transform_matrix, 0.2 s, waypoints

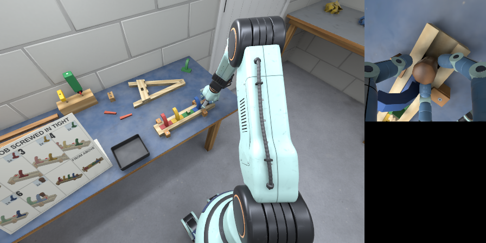R 516 -274 48, 31 1 -95, -95 -4 -31, 41, tips 0 -28 147, 25 14 146, -25 14 147. Base. Camera 34 172 760, 49 -30 -82, -51 -86 0
matrix: 0.044 -0.949 0.313 0.516 -0.999 -0.041 0.015 -0.274 -0.001 -0.313 -0.950 0.048; gripper: 0.041; thumb: 0.000 -0.028 0.147; index: 0.025 0.014 0.146; middle: -0.025 0.014 0.147
base: 0.000 0.000 0.000

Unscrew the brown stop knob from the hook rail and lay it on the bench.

matrix: 0.050 -0.949 0.312 0.516 -0.999 -0.047 0.015 -0.274 0.000 -0.313 -0.950 0.048; gripper: 0.040; thumb: 0.000 -0.026 0.147; index: 0.022 0.013 0.146; middle: -0.023 0.013 0.147
